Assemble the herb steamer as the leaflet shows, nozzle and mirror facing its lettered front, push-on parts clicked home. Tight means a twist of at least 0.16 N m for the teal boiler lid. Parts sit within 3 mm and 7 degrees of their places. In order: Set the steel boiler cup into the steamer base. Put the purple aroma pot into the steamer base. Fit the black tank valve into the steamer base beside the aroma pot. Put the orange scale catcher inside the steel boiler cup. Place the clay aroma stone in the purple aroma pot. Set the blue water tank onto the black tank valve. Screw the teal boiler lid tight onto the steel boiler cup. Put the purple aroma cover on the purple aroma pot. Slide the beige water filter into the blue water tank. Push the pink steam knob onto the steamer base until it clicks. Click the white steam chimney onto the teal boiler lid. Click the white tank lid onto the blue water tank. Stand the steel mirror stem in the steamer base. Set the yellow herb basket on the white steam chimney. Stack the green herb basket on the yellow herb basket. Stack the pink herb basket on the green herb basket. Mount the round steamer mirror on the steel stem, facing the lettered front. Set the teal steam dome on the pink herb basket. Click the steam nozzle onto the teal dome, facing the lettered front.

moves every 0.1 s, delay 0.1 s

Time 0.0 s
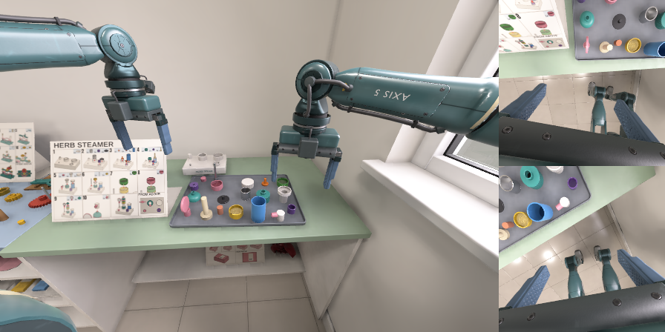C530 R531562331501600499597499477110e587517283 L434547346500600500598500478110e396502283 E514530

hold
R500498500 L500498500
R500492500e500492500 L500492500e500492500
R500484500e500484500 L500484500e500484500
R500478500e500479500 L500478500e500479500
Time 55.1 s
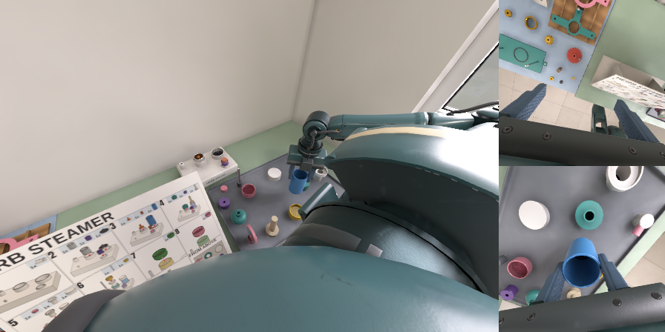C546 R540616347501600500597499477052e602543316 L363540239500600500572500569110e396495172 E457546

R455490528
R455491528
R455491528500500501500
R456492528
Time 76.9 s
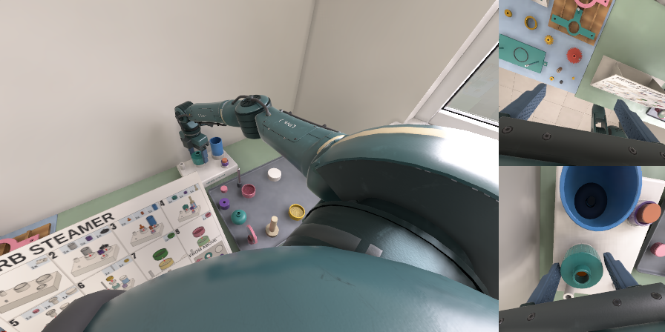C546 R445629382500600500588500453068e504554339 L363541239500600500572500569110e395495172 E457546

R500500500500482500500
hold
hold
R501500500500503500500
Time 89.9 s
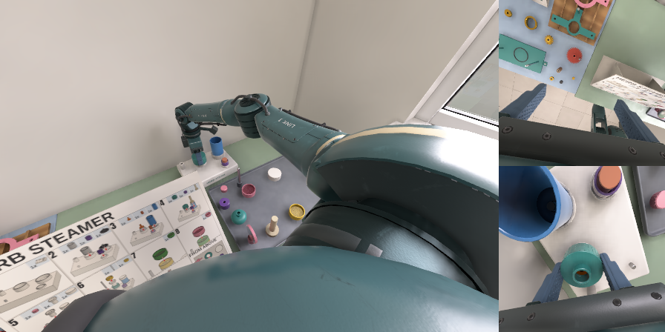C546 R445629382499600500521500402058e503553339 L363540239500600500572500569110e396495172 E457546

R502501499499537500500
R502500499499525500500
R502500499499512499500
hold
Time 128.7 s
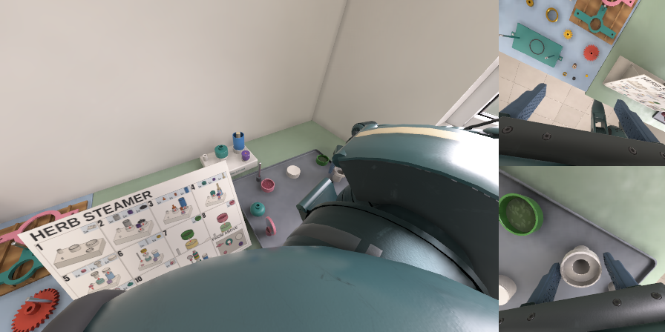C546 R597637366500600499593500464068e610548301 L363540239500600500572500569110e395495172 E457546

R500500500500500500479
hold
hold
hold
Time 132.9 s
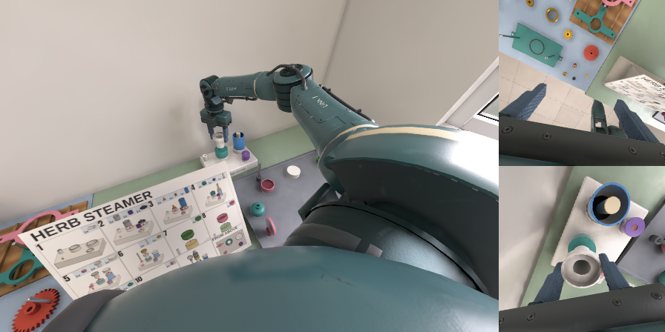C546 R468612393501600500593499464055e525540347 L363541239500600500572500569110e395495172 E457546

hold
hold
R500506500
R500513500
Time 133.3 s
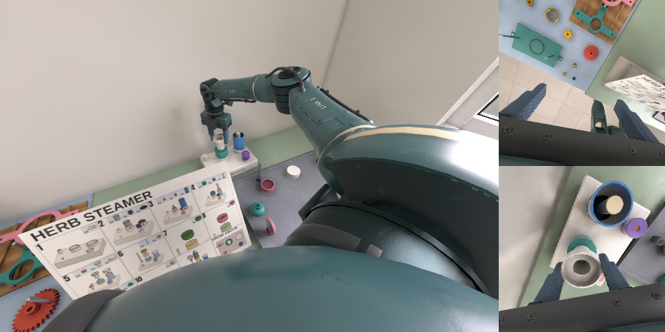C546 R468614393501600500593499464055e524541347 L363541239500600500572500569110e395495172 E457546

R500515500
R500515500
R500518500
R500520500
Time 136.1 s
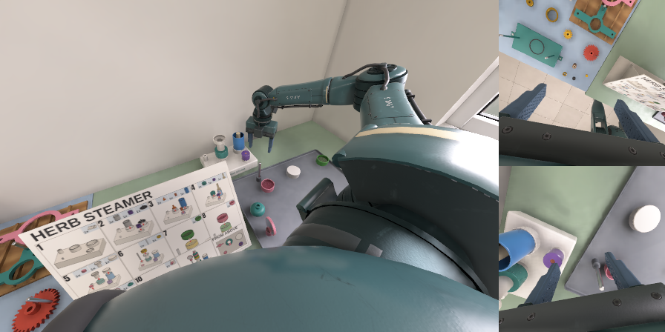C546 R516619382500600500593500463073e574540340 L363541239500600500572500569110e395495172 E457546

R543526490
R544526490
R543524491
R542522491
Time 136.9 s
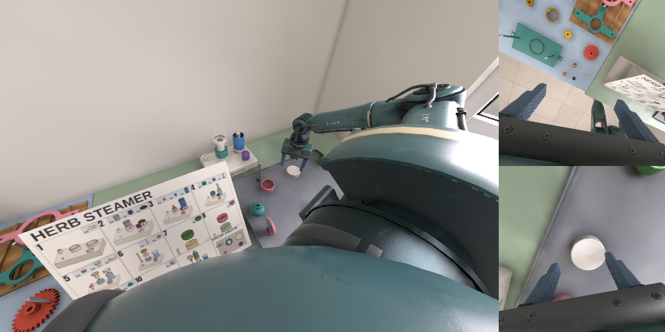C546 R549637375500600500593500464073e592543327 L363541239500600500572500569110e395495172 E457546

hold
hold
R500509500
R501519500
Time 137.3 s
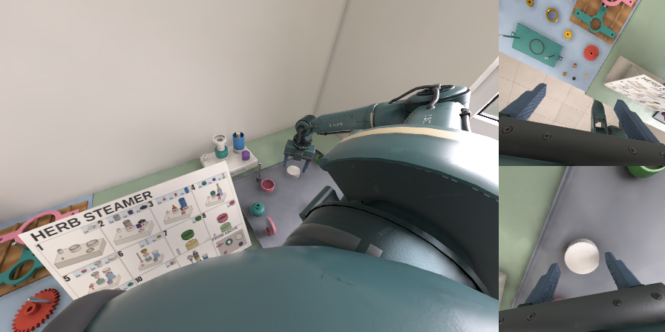C546 R550639375500600500593500463073e592544327 L363541239500600500572500569110e395495172 E457546

R500520500
R500516500
R500509500
hold
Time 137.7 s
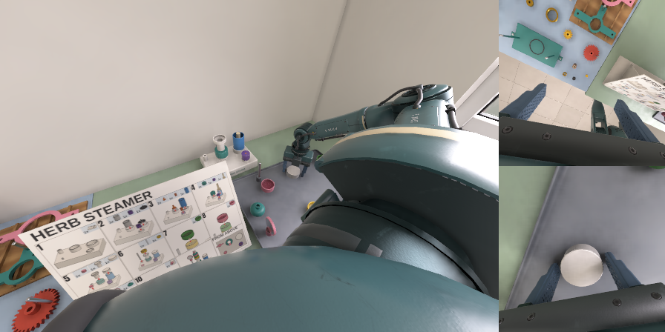C546 R550645375500600500593500463073e589544330 L363541239500600500572500569110e395495172 E457546

hold
R499499500500500500478
hold
R500500500
hold
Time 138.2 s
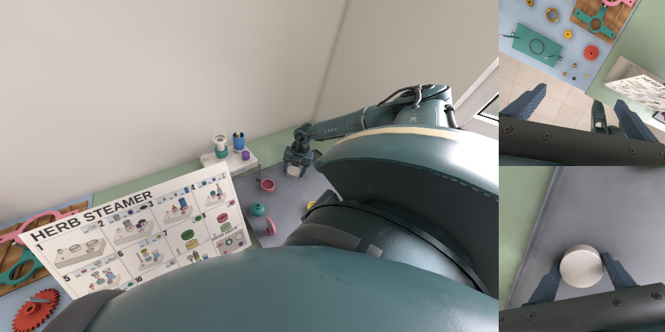C546 R550645375500600500593500463060e589544330 L363541239500600500572500569110e395495172 E457546

hold
hold
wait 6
R497494501
R492487503
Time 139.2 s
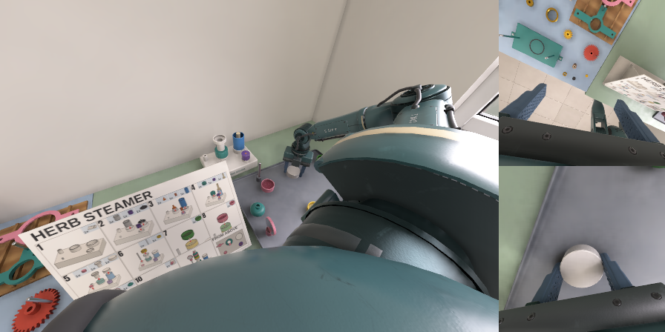C546 R550645375500600500593500463059e589544330 L363541239500600500572500569110e395495172 E457546

R483480507
R476475510
R470471514
R466469516
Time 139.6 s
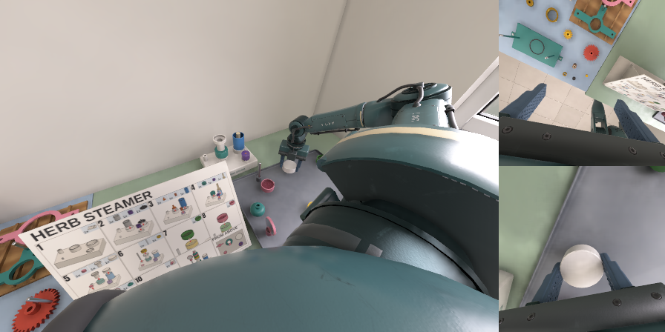C546 R542636378500600500593500463059e586543332 L363541239500600500572500569110e395495172 E457546

R464469517
R463469518e476493517
R463470518e474491517
R462471518e470491515
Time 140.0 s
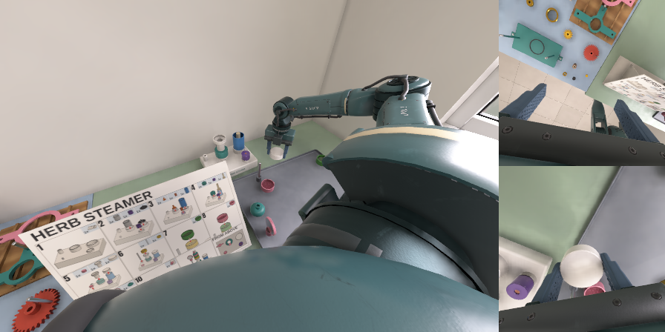C546 R528624385500600500593500463059e579542337 L363541239500600500572500569110e395495172 E457546

R462472518e468491515
R462473518
R460475519
R459480520
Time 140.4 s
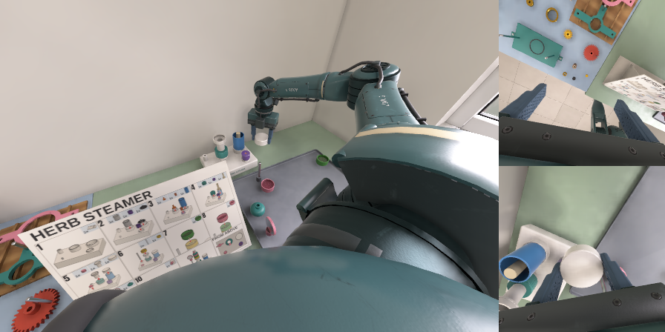C546 R509610394500600500593500463059e560537346 L363541239500600500572500569110e395495172 E457546

R460488520
R463495519
R470500516
R479501511
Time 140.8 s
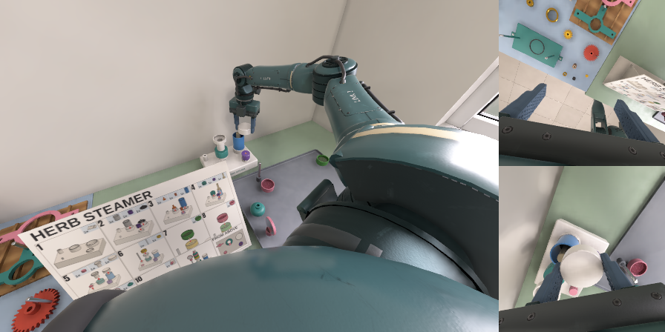C546 R494605402500600499593499463059e544537348 L363541239500600500572500569110e396495172 E457546

R489501506
hold
hold
hold
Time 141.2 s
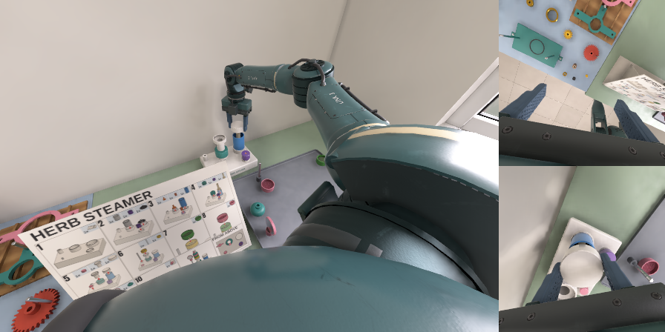C546 R488605405500600500593500463059e536538349 L363541239500600500572500569110e396495172 E457546

hold
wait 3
R501500501
hold
R500500500
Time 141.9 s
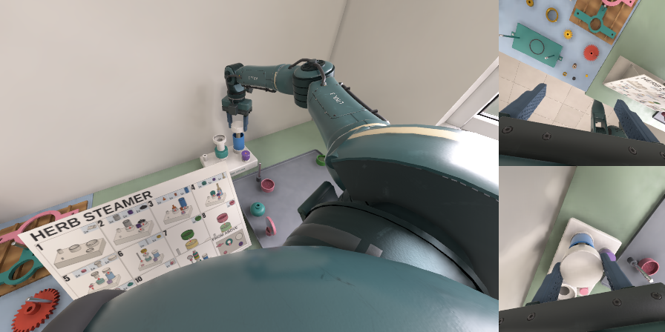C546 R488605405500600500593500463059e536538349 L363541239500600500572500569110e396495172 E457546

hold
hold
R498512498506500497500
R497522497511500495500
R499518498508500497500
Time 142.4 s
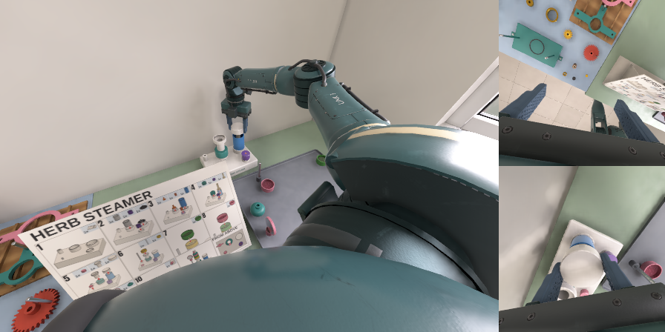C546 R487609404503600506593499463059e537539349 L363541239500600500572500569110e395495172 E457546

R501509500503500499500
R501503502
R501501503499500500500
R501501503494500502500
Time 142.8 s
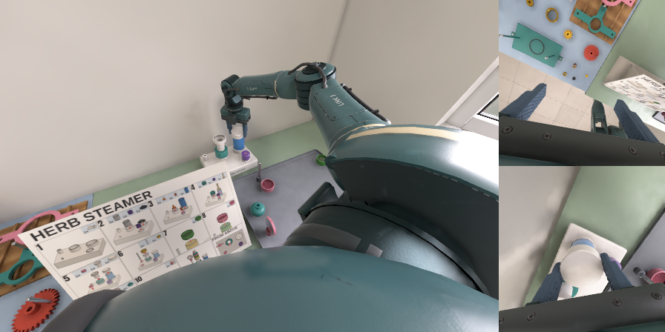C546 R488613405505599511593499463059e538540349 L363541239500600500572500569110e395495172 E457546

R501502502490500504500
R500503500493500503500
R499503498
hold
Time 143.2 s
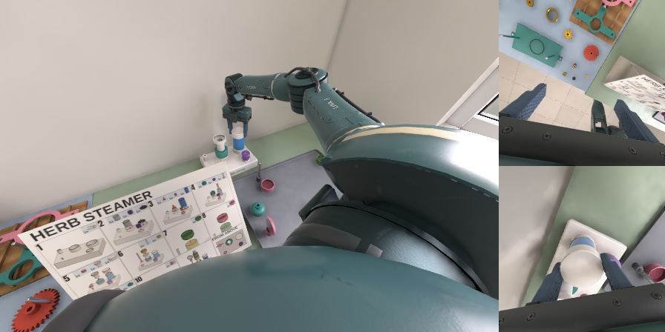C546 R488614405501600501593499464059e534542348 L363541239500600500572500569110e396495172 E457546

hold
hold
R500506500
R500512500
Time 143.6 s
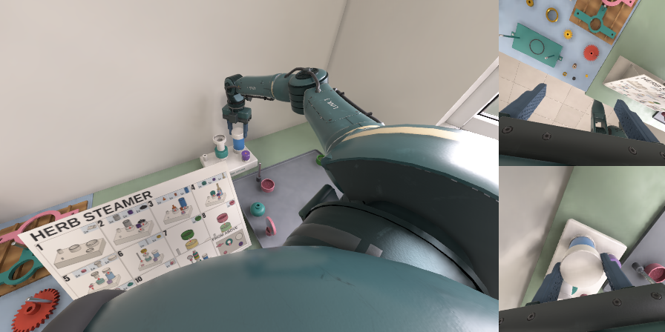C546 R488614405501600501593499463059e534542349 L363541239500600500572500569110e396495172 E457546

R500513500
R500516500
R501518500
R501520500
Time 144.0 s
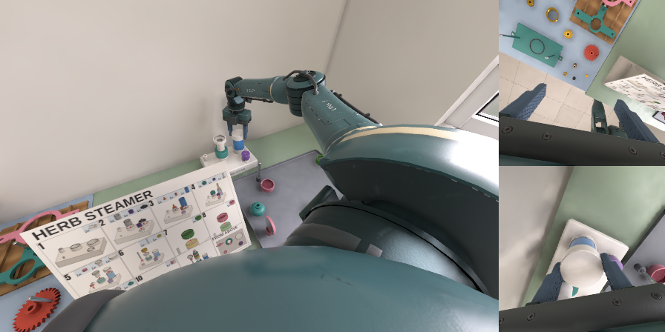C546 R487615406501600502593500463059e533544349 L363541239500600500572500569110e395496173 E457546

R501521500
hold
hold
hold
R501509499
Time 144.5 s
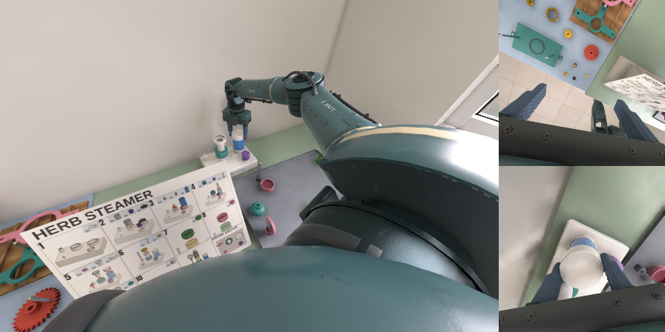C546 R487616406501600502593500463059e533544350 L363541239500600500572500569110e395496173 E457546

R501501499499500500510
R500500500499500500509
R500499500
hold
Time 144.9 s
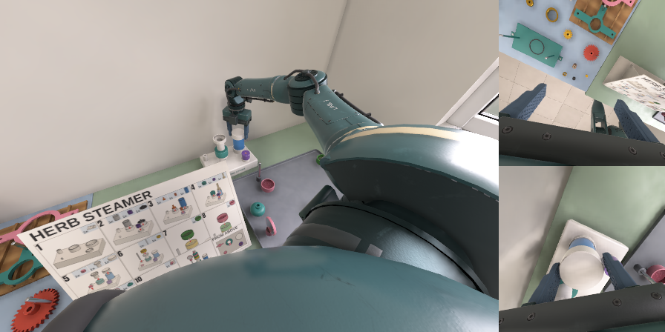C546 R488616405501600501593499463068e534543348 L363540239500600500572500569110e396495172 E457546

R500497500
R500490500499500501500
R500481499
R501477498499500501500e506485500 Le500500499
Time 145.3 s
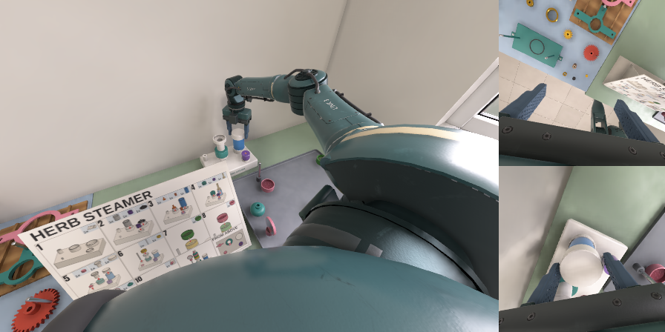C546 R488614405501600501593499463068e535543348 L363540239500600500572500569110e396495172 E457546

R504477494
R510482484
R517489473500500500460
R523499464500500500460
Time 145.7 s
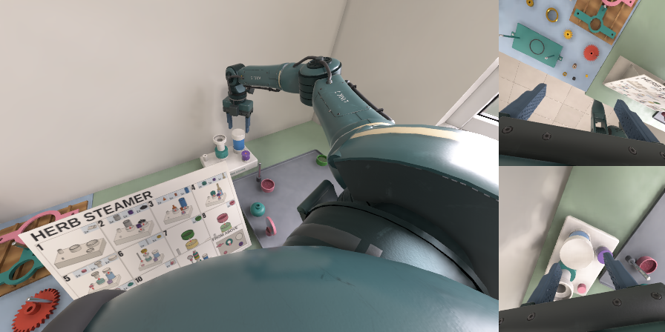C546 R490604401500600500593500463068e542536348 L363541239500600500572500569110e396495172 E457546

R525509458500500500460
R526516456
R526519457
R525518459
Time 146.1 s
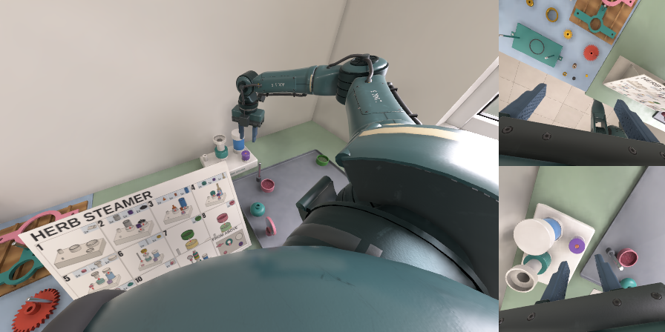C546 R500607384500600501593501463037e563536345 L363541239500600500572500569110e395495172 E457546

R522516462
R517513469
R512510478
R506506489
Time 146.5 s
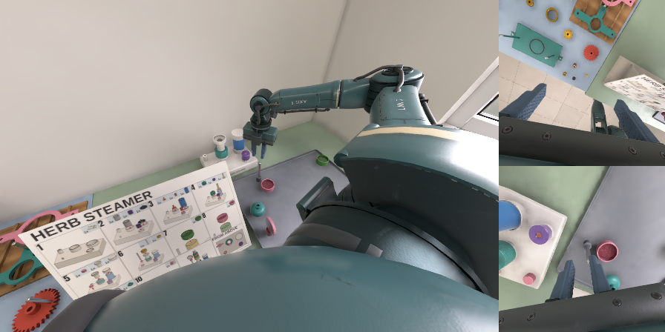C546 R511614367500600501593501463024e578540338 L363541239500600500572500569110e395495172 E457546

hold
R500500500
hold
R499501500
R498508501
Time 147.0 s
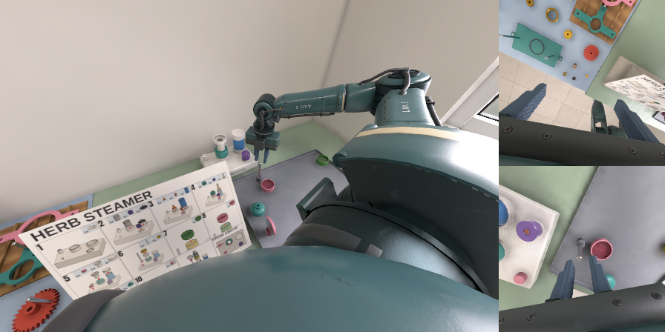C546 R512615365500600500593500463024e578540338 L363541239500600500572500569110e395495172 E457546

R497518501
R498526501e490502506
R499530501e489503507
R500526500500500500500e491504505
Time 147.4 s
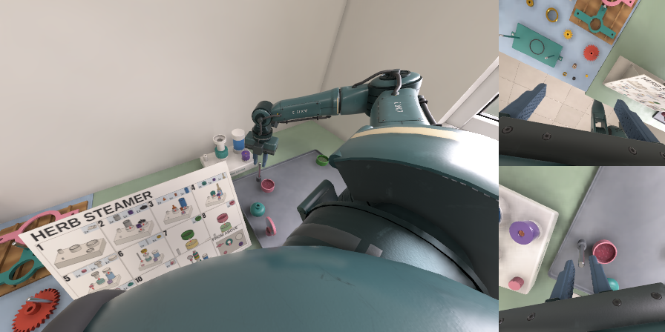C546 R511624365500600500593500463024e574541340 L363541239500600500572500569110e395496172 E457546

R500519500
R500509500
hold
R500500500
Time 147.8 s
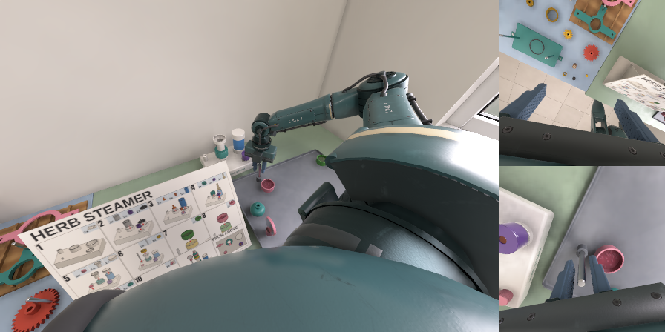C546 R511631365500600500593500463024e573542341 L363541239500600500572500569110e395495172 E457546

R500500500500500500483
hold
hold
hold
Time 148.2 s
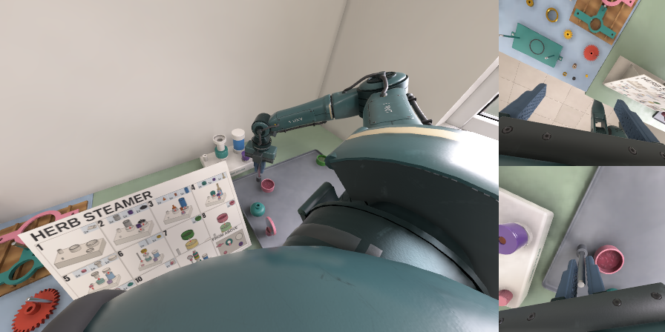C546 R511631365500600500593500463010e573542341 L363541239500600500572500569110e395495172 E457546

hold
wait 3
R500490500
R500481500
R499476500
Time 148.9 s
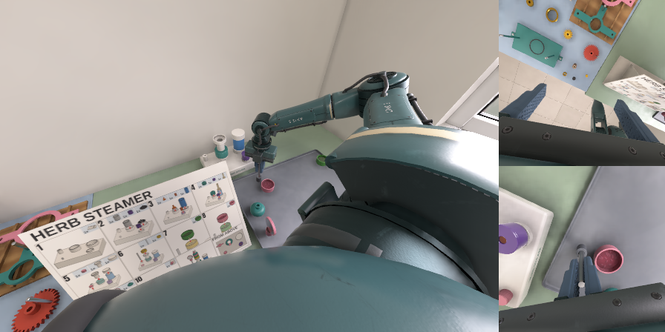C546 R511628365500600500593500463009e574541340 L363541239500600500572500569110e395495172 E457546

R497475501
R488475504500498500500
R477476507500496500500
R465478509500495500500
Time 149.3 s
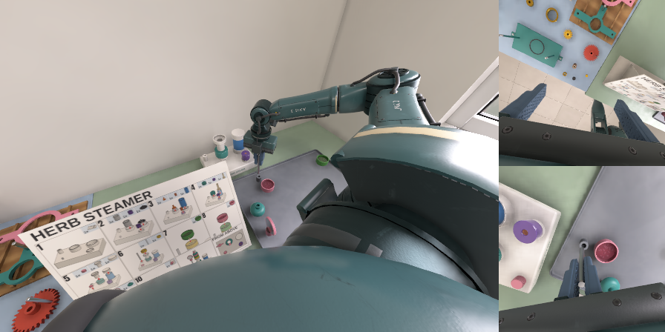C546 R508619366500600500593500464009e574540340 L363541239500600500572500569110e395495172 E457546

R457481511500494500500e462489515
R453485511500493500500e454489515
R451489512500492500500
R451493512500492500500
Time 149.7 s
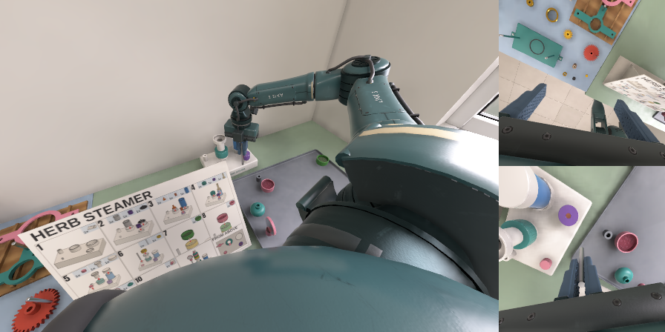C546 R491610371500600500596500473009e559535346 L363541239500600500572500569110e395495172 E457546

R451496512500492500500
R451498514500492500500
R452499517501492500500
R457501520501493501500
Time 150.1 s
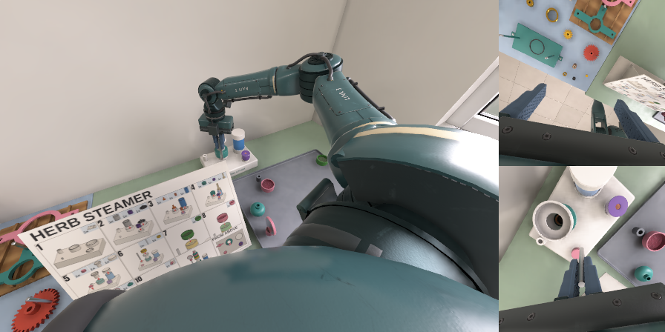C546 R466608377501600499599499487009e530536348 L363540239500600500572500569110e395495172 E457546

R463502523500495501500
R472503521500496500500
R481503515
R491502508501499500500
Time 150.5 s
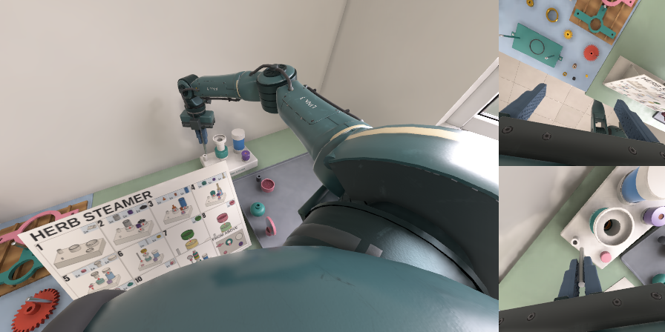C546 R451609386501600499600499494009e510541343 L363541239500600500572500569110e396495172 E457546

hold
hold
hold
hold
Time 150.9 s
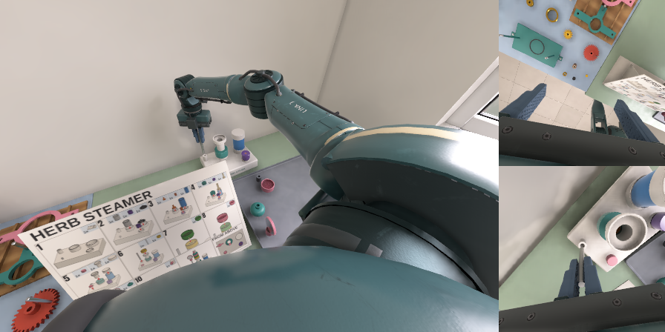C546 R450609387500600500600500495009e509542343 L363540239500600500572500569110e395495172 E457546

hold
R501506500501500500500
R501512500
R500513500
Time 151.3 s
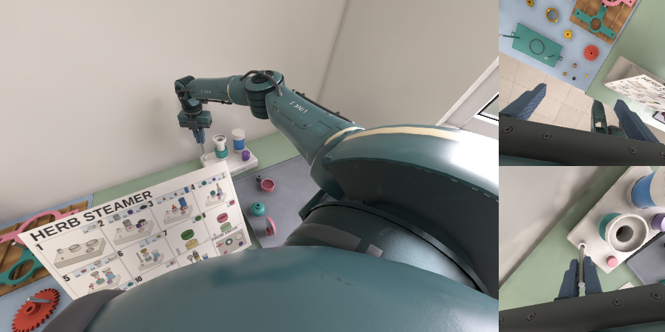C546 R450611387500600501600500495009e509542343 L363541239500600500572500569110e395495172 E457546

R500510500
R500505500
R500502500
hold
